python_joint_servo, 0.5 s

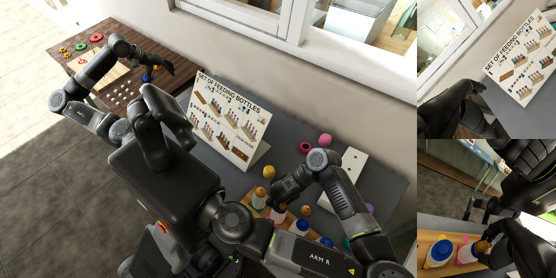R joints 95 76 -91 129 128 -95 -94, 224 -266 175, 0 -1 -100, -86 50 0, 24, tips 15 26 125, 24 65 125, 6 65 125, -10 40 65, -22 40 58. L joints 100 103 -70 118 104 -77 -2, 329 433 293, 0 -1 -100, -94 34 0, 96, tips 15 12 123, 21 -106 124, 4 -106 125, -13 -107 122, -28 -104 102. Torso joints 277. Base. Camera -105 -338 974, 38 45 -81, 67 -74 -10
right.servo_j([1.665, 1.318, -1.583, 2.250, 2.237, -1.655, -1.649])
right.gripper.move(0.024)
right.move_thumb(0.015, 0.026, 0.125)
right.move_index(0.024, 0.065, 0.125)
right.move_middle(0.006, 0.065, 0.125)
right.move_ring(-0.010, 0.040, 0.065)
right.move_little(-0.022, 0.040, 0.058)
left.servo_j([1.739, 1.802, -1.220, 2.066, 1.808, -1.340, -0.037])
left.gripper.move(0.096)
left.move_thumb(0.015, 0.012, 0.123)
left.move_index(0.021, -0.106, 0.124)
left.move_middle(0.004, -0.106, 0.125)
left.move_ring(-0.013, -0.107, 0.122)
left.move_little(-0.028, -0.104, 0.102)
torso.move(0.277)
base.move(0.000, 0.000, 0.000)

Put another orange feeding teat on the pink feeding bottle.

right.servo_j([1.636, 1.323, -1.596, 2.254, 2.204, -1.634, -1.668])
right.gripper.move(0.022)
right.move_thumb(0.015, 0.027, 0.124)
right.move_index(0.024, 0.064, 0.125)
right.move_middle(0.007, 0.065, 0.125)
right.move_little(-0.021, 0.040, 0.058)
